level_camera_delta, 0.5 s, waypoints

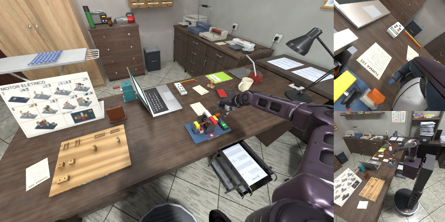R 322 509 488, 1 100 0, -38 0 92, 34, tips 13 7 105, 13 70 105, 5 37 59, -8 34 52, -18 33 48. Base. Head -13 46. Camera 608, 0 72 70, 100 0 0

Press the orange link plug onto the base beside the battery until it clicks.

R507431408500500500499t500500500i500500500m500500503r500500503l501500501
